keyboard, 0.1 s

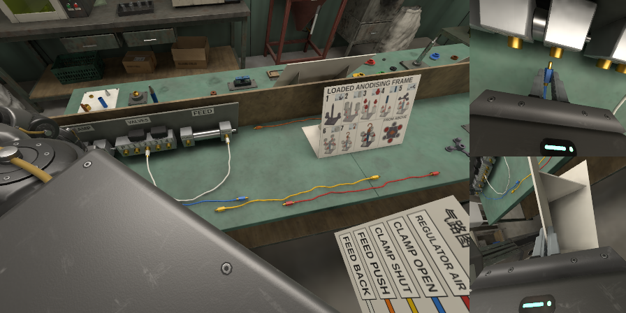R 466 417 -40, -48 79 38, 86 50 7, 3. L -544 673 431, -5 97 22, 98 0 20, 15. Base. Head 33 55. Camera 737, 0 82 57, 100 0 0

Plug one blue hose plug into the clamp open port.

R> x3 L> d1 w1 x15
